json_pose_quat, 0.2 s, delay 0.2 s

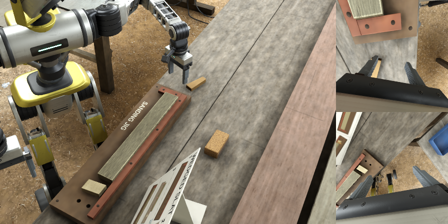R 504 -238 1057, 0 0 -100, 0 -100 0, 110. L 142 459 853, 0 1 -100, -98 -20 -1, 74. Base. Camera 1164 -173 1848, -61 35 -71, 49 87 1
{"right": {"position": [0.504, -0.238, 1.057], "rotation": [0.000, -1.000, 0.000, 0.000], "gripper": 0.110}, "left": {"position": [0.142, 0.459, 0.853], "rotation": [0.005, -0.773, 0.634, 0.001], "gripper": 0.074}, "base": [0.000, 0.000, 0.000]}

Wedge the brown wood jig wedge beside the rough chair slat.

{"left": {"position": [0.152, 0.467, 0.859], "gripper": 0.060}}
